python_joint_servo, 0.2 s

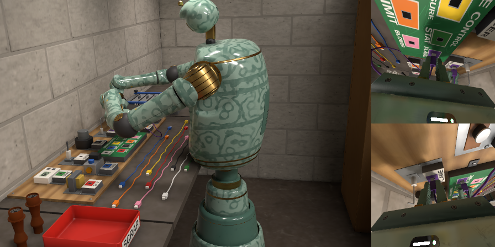R joints 71 37 -69 68 126 -85 -42, 571 -181 64, 1 57 -82, -100 3 1, 15. L joints 64 9 -68 80 95 -80 -7, 483 -103 68, 1 -58 -82, 100 0 1, 15. Torso joints 364. Base. Camera -165 1532 641, 20 -93 -31, -98 -20 -4
right.servo_j([1.236, 0.647, -1.211, 1.183, 2.204, -1.486, -0.736])
right.gripper.move(0.015)
left.servo_j([1.118, 0.150, -1.184, 1.402, 1.656, -1.394, -0.122])
left.gripper.move(0.015)
torso.move(0.364)
base.move(0.000, 0.000, 0.000)

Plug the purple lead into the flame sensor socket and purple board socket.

right.servo_j([1.229, 0.636, -1.212, 1.178, 2.193, -1.474, -0.738])
right.gripper.move(0.000)
left.servo_j([1.115, 0.133, -1.189, 1.384, 1.642, -1.387, -0.125])
left.gripper.move(0.000)
